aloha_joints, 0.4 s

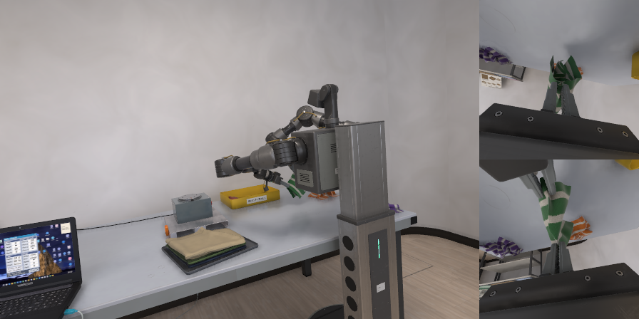R joints 120 -22 -135 77 -82 40 78, 517 -83 221, -2 -56 -83, 100 -3 0, 4. L joints 78 31 -92 100 -32 12 67, 520 -12 144, -3 -83 -55, 100 -3 0, 10. Torso joints 701. Base. Camera -990 899 545, 92 -37 -12, -38 -92 -11
[1.366, 0.536, -1.602, 1.741, -0.564, 0.218, 1.173, 0.09, 2.099, -0.377, -2.351, 1.341, -1.439, 0.703, 1.369, 0.03, 0.701, 0.000, 0.000, 0.000]

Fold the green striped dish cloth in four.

[1.430, 0.530, -1.625, 1.741, -0.637, 0.225, 1.193, 0.06, 2.101, -0.333, -2.309, 1.369, -1.404, 0.685, 1.416, 0.00, 0.701, 0.000, 0.000, 0.000]
